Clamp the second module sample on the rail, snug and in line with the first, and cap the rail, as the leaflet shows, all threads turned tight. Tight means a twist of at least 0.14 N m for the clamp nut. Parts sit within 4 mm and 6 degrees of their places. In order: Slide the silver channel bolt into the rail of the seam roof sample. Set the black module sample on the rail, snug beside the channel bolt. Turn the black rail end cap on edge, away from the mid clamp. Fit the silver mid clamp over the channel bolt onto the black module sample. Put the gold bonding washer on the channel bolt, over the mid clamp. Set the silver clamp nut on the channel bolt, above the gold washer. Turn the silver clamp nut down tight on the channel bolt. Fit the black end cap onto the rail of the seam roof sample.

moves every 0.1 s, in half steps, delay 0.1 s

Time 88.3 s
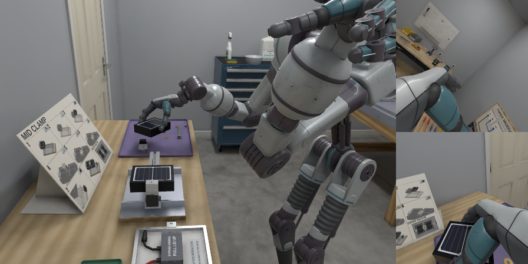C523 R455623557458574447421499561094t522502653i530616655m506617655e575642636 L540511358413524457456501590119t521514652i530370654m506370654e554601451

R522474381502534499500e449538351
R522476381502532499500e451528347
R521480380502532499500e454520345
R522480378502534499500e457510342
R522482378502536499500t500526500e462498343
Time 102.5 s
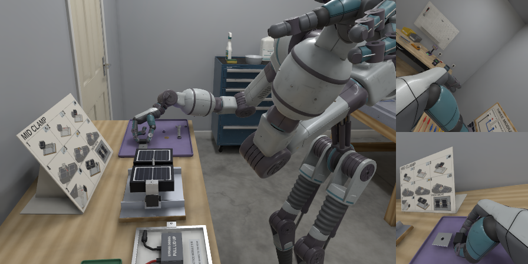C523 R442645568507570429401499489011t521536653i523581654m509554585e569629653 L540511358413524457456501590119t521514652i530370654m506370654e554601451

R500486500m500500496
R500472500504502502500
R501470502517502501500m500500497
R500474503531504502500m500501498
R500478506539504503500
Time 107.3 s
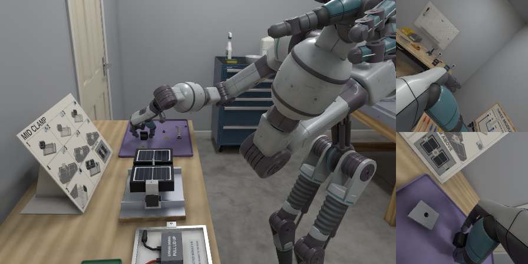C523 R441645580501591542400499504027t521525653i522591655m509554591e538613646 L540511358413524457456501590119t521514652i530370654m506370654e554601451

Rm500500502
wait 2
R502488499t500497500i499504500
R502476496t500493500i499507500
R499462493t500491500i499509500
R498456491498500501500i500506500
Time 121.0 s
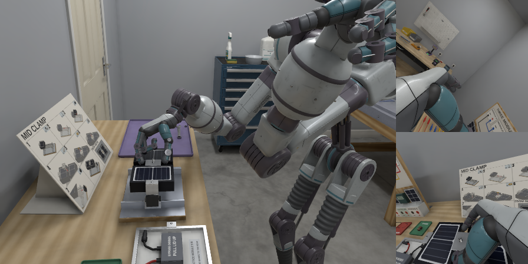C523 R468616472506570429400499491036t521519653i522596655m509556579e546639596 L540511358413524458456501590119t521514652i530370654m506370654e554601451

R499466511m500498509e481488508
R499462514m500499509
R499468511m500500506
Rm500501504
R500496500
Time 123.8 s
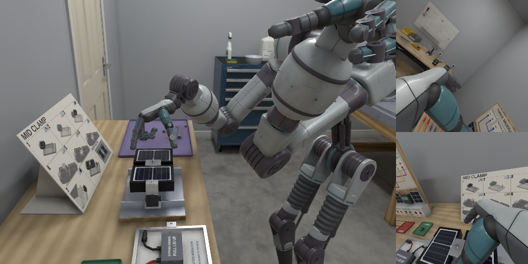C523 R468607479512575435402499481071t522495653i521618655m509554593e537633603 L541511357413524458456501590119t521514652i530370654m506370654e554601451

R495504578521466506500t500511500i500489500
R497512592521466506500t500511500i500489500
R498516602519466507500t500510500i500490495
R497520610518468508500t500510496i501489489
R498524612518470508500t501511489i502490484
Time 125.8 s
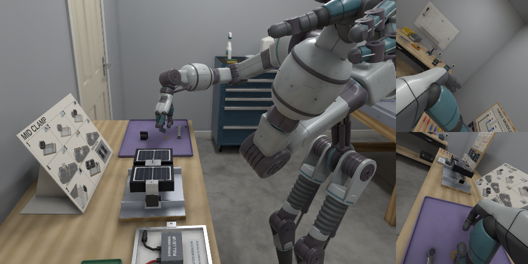C523 R468641584501600498469498405018t524531633i526584635m509554593e560592680 L541511358413524458457501590119t521514652i530370654m506370654e554601451

R500530524502492506500
R500522513
R500510506
hold
R500500500
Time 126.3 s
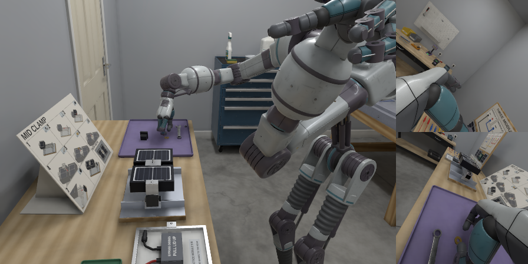C523 R467646588499600499473498404018t524531634i526585635m509554593e562592681 L541511358413524457456501590119t521514652i530370654m506370654e554601451

hold
R500502500
R500510500502500499500
R500518500
R500524500
R501524502
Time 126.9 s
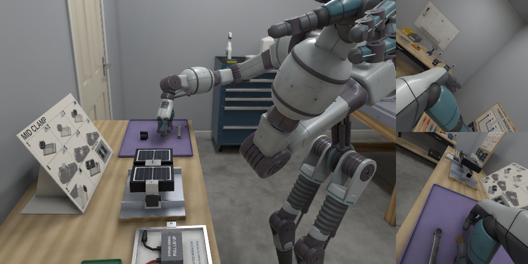C523 R467649588499600499473499404018t524531634i526585635m509554593e562594680 L540511358413524457456501590119t521514652i530370654m506370654e554601451

R503524500
R502520499
R500514497
R500508500
hold
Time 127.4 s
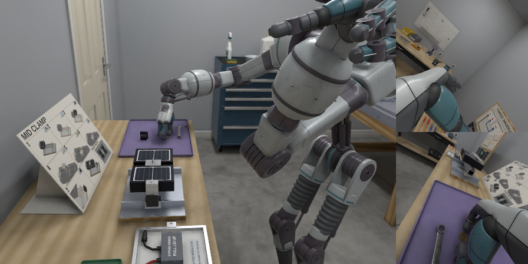C523 R468652588499600499473499404018t524531633i526585634m509554593e563595680 L541511358413524457456501590119t521514652i530370654m506370654e554601451

Ri499501501
R500508500t500502500i500500501
Rt500505500i500496501
hold
hold
Ri500496501
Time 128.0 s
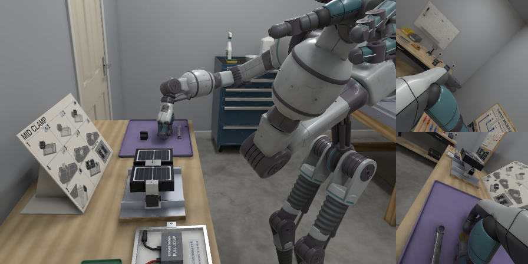C523 R467652588499600499473499404012t524535633i526581634m509554593e563595680 L541511357413524457456501590119t521514652i530370654m506370654e554601451

hold
Rt500501500i500497501
Rt500502500i500497501
Rt500503500i500497501
Ri500497501
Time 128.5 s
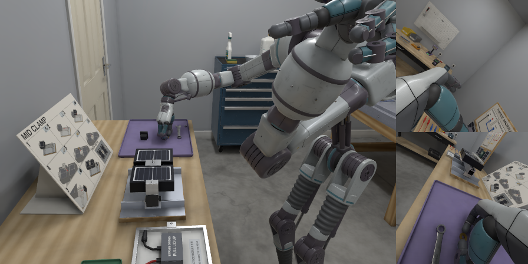C523 R467652588499600499473499404007t524538633i527576634m509554593e563596680 L541511357413524458456501590119t521514652i530370654m506370654e554601451

Rt500503500i500497501
Rt500503501i500497502
Rt500499500i500501501
Rt500502499i500499500m500500497
Ri500499499m500499496
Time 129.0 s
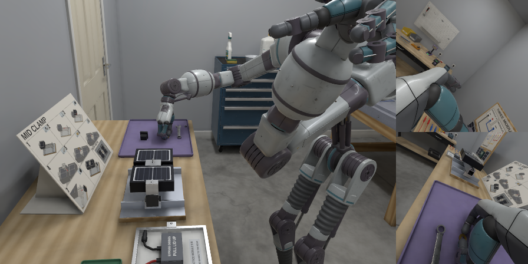C523 R467652588499600499473499404005t524539633i527575634m509554593e563596680 L541511357413524457456501590119t521514652i530370654m506370654e554601451

Rt500503499i500497500
Rm500500496
Rm500500496
Rm500500496
Rm500500496
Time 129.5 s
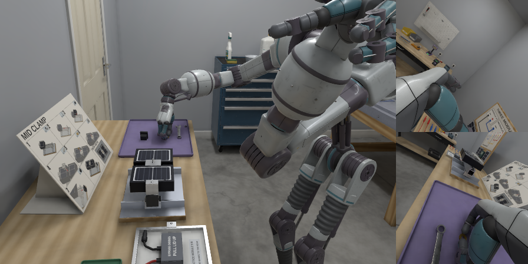C523 R467652588499600499473499404005t524539633i527574634m509554586e563596680 L541511357413524458456501590119t521514652i530370654m506370654e554601451

R500504503
R501498502m500500497
R500490500m500501497
R500482497
R498468489t501504499i501496498
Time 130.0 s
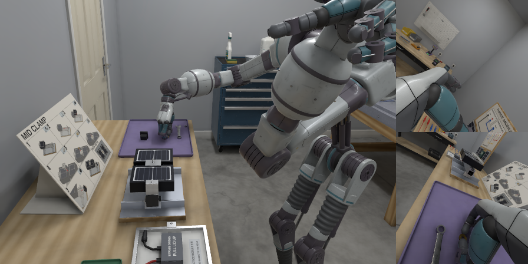C523 R468650588499600499473499404005t524539633i527574635m509555581e562594680 L540511358413524457456501590119t521514652i530370654m506370654e554601451

R499458474
R500450445
R502450419
R500452402e453534451
R499456398
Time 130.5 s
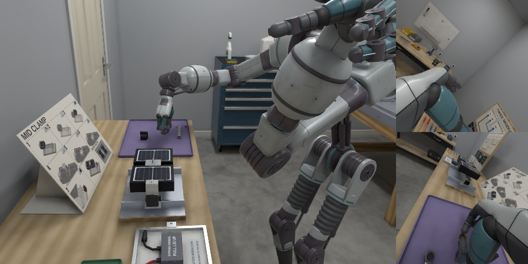C523 R468638572499600499473499404005t524539633i527574635m509555581e554597674 L541511358413524457456501590119t521514652i530370654m506370654e554601451

R501460397
R501460397
R501462397498500501500
R501464397
R501466397
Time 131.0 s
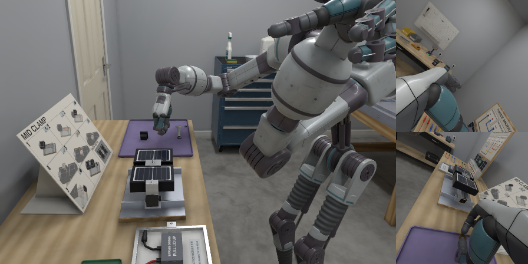C523 R468628545499600499472499404005t524539633i527574635m509555581e540606656 L540511358413524457456501590119t521514652i530370654m506370654e554601451

R500466395
R501466394
R501468394
R501470394
R501472394
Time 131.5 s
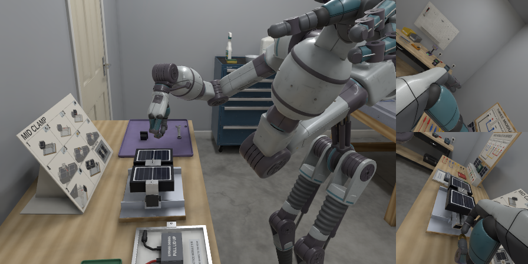C523 R468619518499600499472499404005t524539633i527574635m509555581e526610633 L540511358413524457456501590119t521514652i530370654m506370654e554601451

R501472394
R501474394
R501476394
R503480392
R501484391
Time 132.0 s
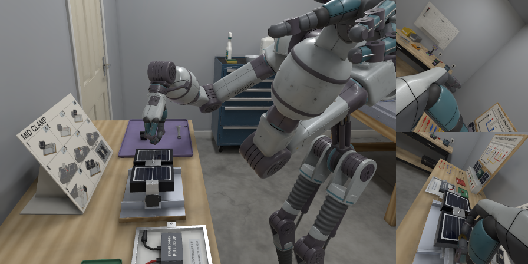C523 R468613490499600499472499404005t524539633i527574635m509555581e516610607 L540511358413524457456501590119t521514652i530370654m506370654e554601451

R501490394
R501500412
R501510436
R500516463
R500516484
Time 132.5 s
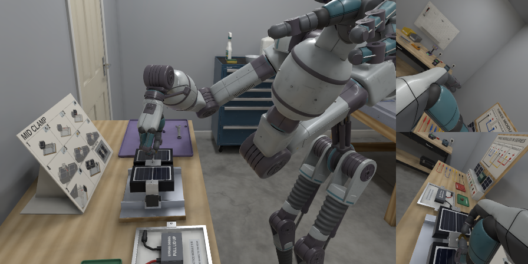C523 R468613470499600499472499404005t524539633i527574635m509555581e513609589 L540511357413525457456501590119t521514652i530370654m506370654e554601451

R502510496
R500504500
hold
hold
R500506500499500498500
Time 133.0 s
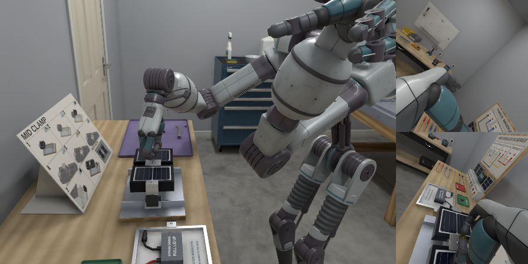C523 R468615469499600499472499404005t524539633i527574635m509555581e513609589 L540511358413524457456501590119t521514652i530370654m506370654e554601451

R498508501
R498512501497498497500
R498510501
R501510502499500498500
R501508502
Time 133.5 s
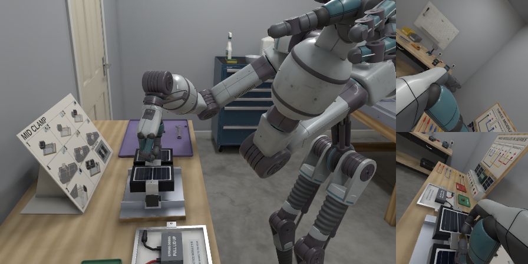C523 R468617469501600497473498404005t524539633i527574635m509555581e514611590 L540511358413524458456501590119t521514652i530370654m506370654e554601451

R500508500
R500510500
R500512500
R500514500
hold
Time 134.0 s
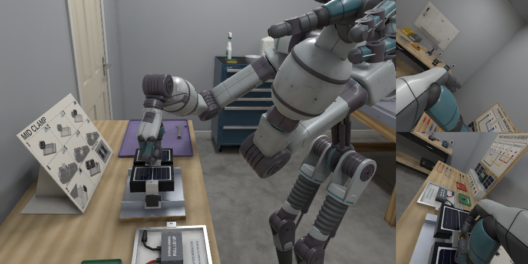C523 R468620469501600497473498404005t524539633i527574635m509555581e515612590 L540511358413524457456501590119t521514652i530370654m506370654e554601451

hold
hold
hold
Rt501503499i500497499
Rt500501500i500499500
Rt500499500i500501500
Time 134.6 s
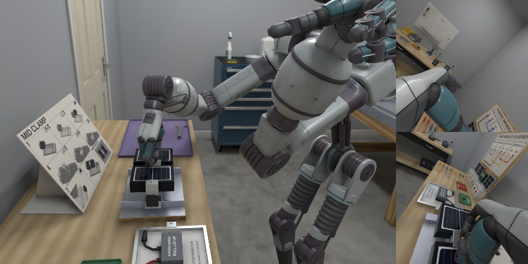C523 R468620469501600497473498404005t524539633i527574635m509555581e515612590 L540511358413524457456501590119t521514652i530370654m506370654e554601451

hold
Rt500498500i500502500
Rt500497500i499505500m500499505
Rt500496500i499506500m500500507
Rt500498500m500500508
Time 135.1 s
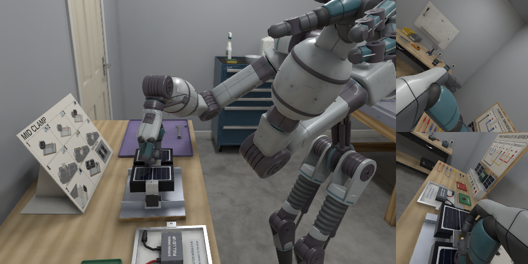C523 R468620469501600497473498404010t524536633i526579635m509554585e515612590 L540511358413524457456501590119t521514652i530370654m506370654e554601451

Rm500500507
hold
Rm500500503
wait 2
R500496500m500500501
R500488500
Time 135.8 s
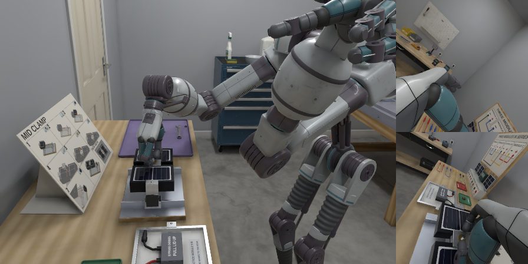C523 R468620469501600497473498404012t524535633i526581635m509554592e515612590 L540511358413524457456501590119t521514652i530370654m506370654e554601451

R500480500
R501476502500502500500
R502470511500512500500
R503468521500524500500
R505476530500534500500
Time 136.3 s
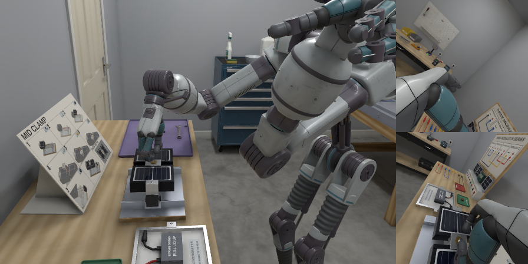C523 R468614471500600497467497406012t524535633i526581635m509554593e514610591 L540511357413524458456501590119t521514652i530370654m506370654e554601451

R507488533500538500500
R507494539500538500500
R507496544503538500500
R509500550503538500500
R510500555501540502500
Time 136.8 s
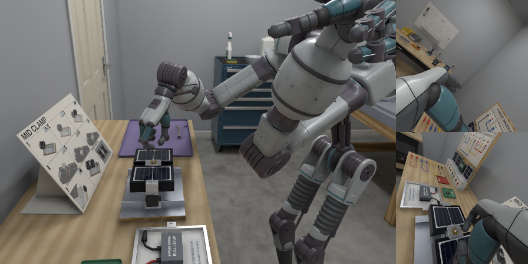C523 R470611481500600497438497422012t524535633i526581635m509554593e518614599 L540511358413524458456501590119t521514652i530370654m506370654e554601451

R509504563500540500500
R509504566502538499500
R510508570503538500500
R510508573503538500500
R511512577502538499500
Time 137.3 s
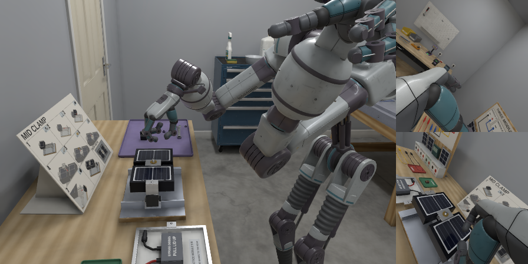C523 R473612498498600497414497448012t524535633i526581635m509554593e524619609 L540511358413524458456501590119t521514652i530370654m506370654e554601451

R512512582502538499500
R513514586503538500500
R513516589503538500500
R513518589502538499500
R513518592503538497500
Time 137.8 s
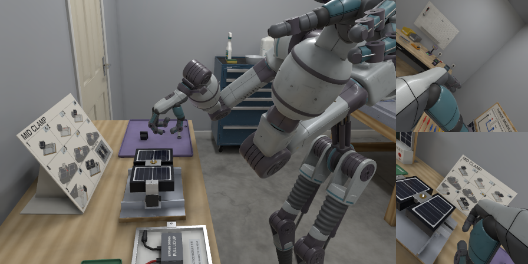C523 R476616520498600497402497481012t524535633i526581635m509554593e533623622 L540511358413524458457501590119t521514652i530370654m506370654e554601451

R513518595504538499500
R513520595504540499500
R514522596502540499500
R514522596502538499500
R512524597503538497500e538496557
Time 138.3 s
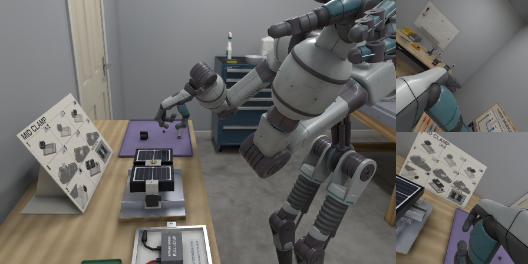C523 R479620544497600497401498516012t524535633i526581635m509554593e544625636 L540511358413524458457501590119t521514652i530370654m506370654e554601451

R512524597504538499500e521460582
R512524597504538499500e502422607
R514522596503538497500e497402610
R513524595500538497500e502404598
R510522592502540499500e509412584
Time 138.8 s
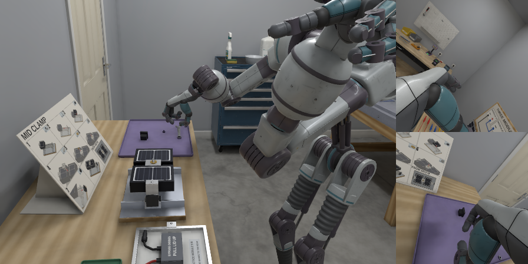C523 R483626569498600499413498548012t524535633i526581635m509554593e547607661 L540511358413524458457501590119t521514652i530370654m506370654e554601451

R513524589502540499500e513422571
R510520586502538499500e515428561
R511524583500538497500e516436552
R509520582500538497500e515444545
R511522577502538499500e517450538
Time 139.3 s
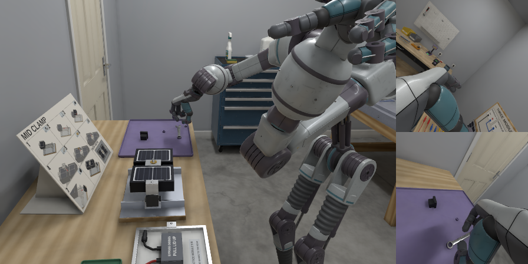C523 R486633592498600499435499576012t524535633i526581635m509554593e552589677 L541511358413524458456501590119t521514652i530370654m506370654e554601451

R510522573502538499500e515454532
R508518567500538500500e512456526
R509522563502538499500e508462522
R507520560502540499500e504466517
R507518557502540499500e505470515
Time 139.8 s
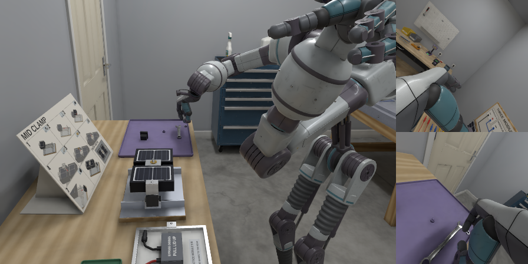C523 R488638610498600500465500594012t524535633i526581635m509554593e555577684 L541511358413524458456501590119t521514652i530370654m506370654e554601451

R507522552500538497500e503478510
R505518546502536499500e499478508
R504518536502530499500e500484506
R503516529500520500500e504490505
R503514521500510500500e507494505
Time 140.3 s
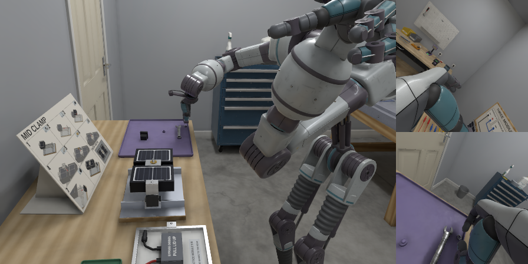C523 R490643622499600500495500600012t524535633i526581635m509554593e555572686 L540511358413524458456501590119t521514652i530370654m506370654e554601451

R503516516e504494505
R501506507
hold
R500500500
hold
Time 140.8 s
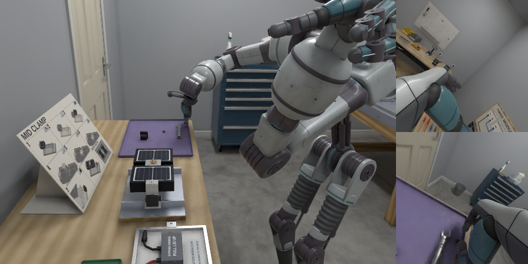C523 R490646625499600500498500600012t524535633i526581635m509554593e556571687 L540511358413524457456501590119t521514652i530370654m506370654e554601451

R500502500
R500510500
R499518498
R499522498
R499522498
R500522500
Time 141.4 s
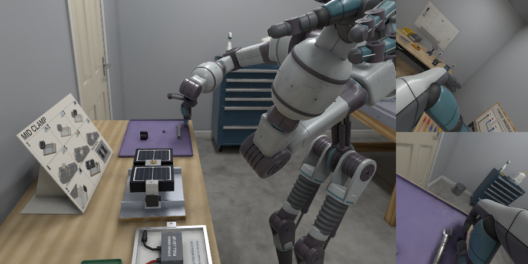C523 R490649625499600500498500600012t524535633i526581635m509554593e556574686 L540511358413524458456501590119t521514652i530370654m506370654e554601451

R500522500
R500514500
hold
hold
Rt500503500i500497501
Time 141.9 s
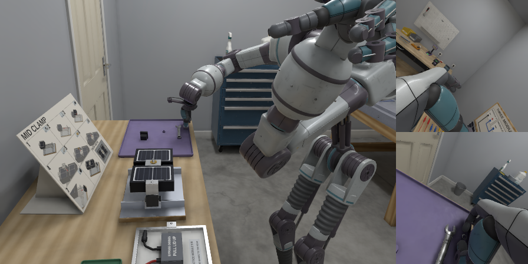C523 R490652625499600500498500600012t524535633i526581635m509554593e556576686 L541511358413524457456501590119t521514652i530370654m506370654e554601451

Rt500505500i500496501
Ri500496501
Ri501495500
Ri501495500
Rt500502500i501495500
Rt500503500i500496501
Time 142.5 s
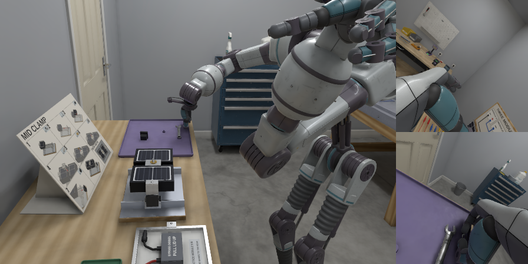C523 R490652625499600500498500600003t524540633i527573635m509554593e556576686 L540511358413524457456501590119t521514652i530370654m506370654e554601451

Rt500504500i500496501
Rt500501500i500499501
Rt500501499i500499499m500500499
Rt501503498i501498498m500499496
Ri500498498
